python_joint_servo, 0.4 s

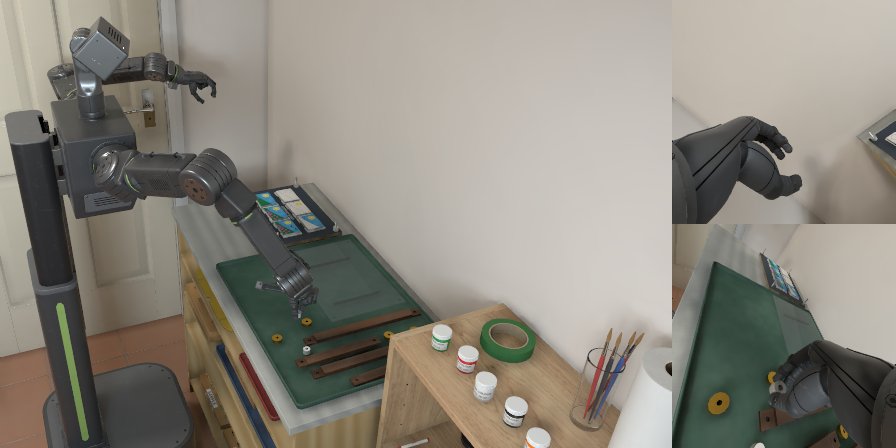R joints -44 126 -23 85 29 45 52, 412 -494 927, 0 1 -100, 64 77 0, 10, tips 13 26 104, 20 50 105, 5 49 105, -8 35 48, -18 34 43. L joints 112 101 -99 133 54 -55 47, 462 385 1158, 42 4 -91, -90 -8 -42, 28, tips 13 -19 104, 20 -59 105, 5 -60 106, -8 -34 56, -18 -33 50. Torso joints 767. Base. Camera -142 -1701 2000, 40 75 -52, 90 -44 6
right.servo_j([-0.764, 2.194, -0.396, 1.485, 0.502, 0.785, 0.912])
right.gripper.move(0.010)
right.move_thumb(0.013, 0.026, 0.104)
right.move_index(0.020, 0.050, 0.105)
right.move_middle(0.005, 0.049, 0.105)
right.move_ring(-0.008, 0.035, 0.048)
right.move_little(-0.018, 0.034, 0.043)
left.servo_j([1.961, 1.763, -1.725, 2.321, 0.947, -0.956, 0.828])
left.gripper.move(0.028)
left.move_thumb(0.013, -0.019, 0.104)
left.move_index(0.020, -0.059, 0.105)
left.move_middle(0.005, -0.060, 0.106)
left.move_ring(-0.008, -0.034, 0.056)
left.move_little(-0.018, -0.033, 0.050)
torso.move(0.767)
base.move(0.000, 0.000, 0.000)

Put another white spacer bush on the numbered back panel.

right.servo_j([-0.780, 2.184, -0.388, 1.463, 0.499, 0.800, 0.912])
right.gripper.move(0.000)
right.move_thumb(0.014, 0.038, 0.101)
right.move_index(0.019, 0.043, 0.104)
right.move_middle(0.005, 0.045, 0.103)
right.move_ring(-0.009, 0.036, 0.047)
right.move_little(-0.018, 0.035, 0.042)
left.servo_j([1.964, 1.753, -1.721, 2.333, 0.940, -0.973, 0.843])
left.move_ring(-0.008, -0.033, 0.055)
base.move(0.003, 0.043, -0.004)
